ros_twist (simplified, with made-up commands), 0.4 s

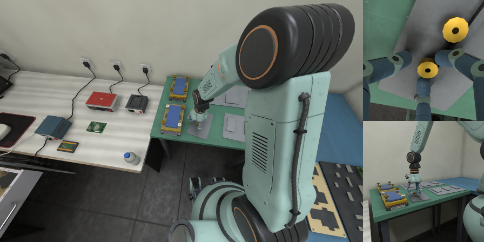R 390 113 846, 0 -1 -100, -38 -92 0, 32, tips 0 -24 146, 21 12 147, -21 12 147. Base. Camera 39 210 1503, 49 0 -87, -1 -100 0

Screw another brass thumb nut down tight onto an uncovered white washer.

twist: {linear: {x: 0.000, y: 0.000, z: -0.008}, angular: {x: 0.00, y: 0.00, z: 0.00}}
gripper: {position: 0.027}
thumb: {thumb_x: 0.000, thumb_y: 0.010, thumb_z: 0.000}
index: {index_x: -0.011, index_y: -0.005, index_z: -0.001}
middle: {middle_x: 0.010, middle_y: -0.005, middle_z: 0.000}
cmd_vel: {linear: {x: 0.000, y: 0.000}, angular: {z: 0.000}}
